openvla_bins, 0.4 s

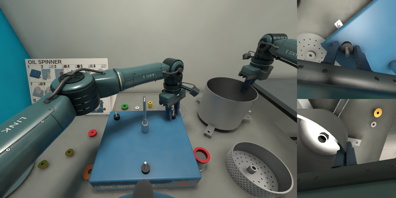R 456 -42 571, 2 79 62, 97 -16 18, 3. L 107 68 527, 11 85 51, -75 41 -52, 38. Base. Head -2 38. Camera 484, 0 -79 -62

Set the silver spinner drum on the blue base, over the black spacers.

128 122 123 129 127 130 0 128 119 120 128 128 128 89 128 128 128 128 128
